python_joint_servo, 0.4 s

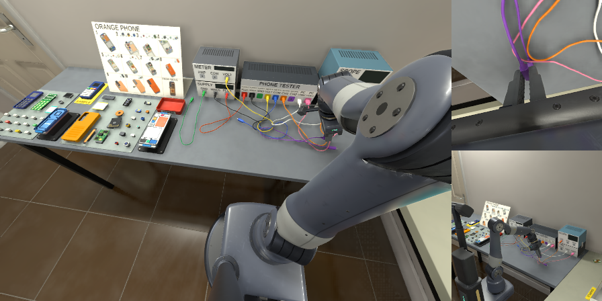R joints 13 15 98 -27 64 88, 413 -179 897, -1 -42 -91, 100 -1 0, 10. Torso joints 343. Base. Camera 9 162 1355, 53 7 -84, 13 -99 0
arm.servo_j([0.235, 0.264, 1.704, -0.476, 1.121, 1.544])
arm.gripper.move(0.010)
torso.move(0.343)
base.move(0.000, 0.000, 0.000)

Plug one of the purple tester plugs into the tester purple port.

arm.servo_j([0.178, 0.220, 1.726, -0.420, 0.962, 1.121])
arm.gripper.move(0.000)
